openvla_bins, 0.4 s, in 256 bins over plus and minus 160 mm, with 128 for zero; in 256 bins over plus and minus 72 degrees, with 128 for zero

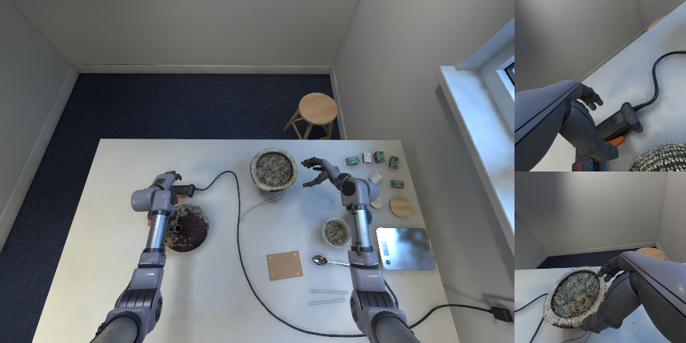R 192 10 809, -74 24 62, 9 -89 45, 77, tips 15 1 125, 25 93 126, 5 93 126, -15 93 122, -37 91 108. L -360 74 910, 1 38 93, 0 93 -38, 77, tips 15 -1 124, 25 -93 125, 5 -93 125, -15 -93 122, -37 -89 109. Base. Head 0 68. Camera 1697, 0 -37 -93

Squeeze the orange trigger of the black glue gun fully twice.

128 128 128 128 128 128 205 128 128 128 128 128 128 128 128 128 128 128 128 128 128 128 128 130 133 128 128 128 204 128 128 128 128 128 128 128 128 128 128 128 128 128 128 128 128 128 128 128 128
